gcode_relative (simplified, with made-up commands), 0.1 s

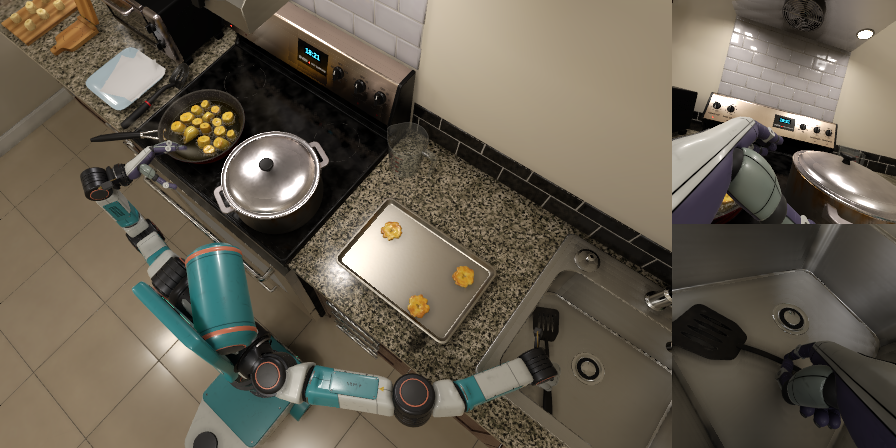R 572 -710 769, 4 31 -95, 34 -90 -28, 0, tips 33 78 95, 29 110 115, 5 29 74, -8 26 69, -19 28 65. L 321 383 1101, 50 -75 -43, -85 -34 -39, 93, tips 15 10 122, 21 -103 119, 4 -105 123, -13 -106 119, -28 -102 98. Camera 183 -440 2108, 26 32 -91, 64 -76 -8

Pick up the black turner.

T1 G91 G1 X1.1 Y-2.0 Z5.9
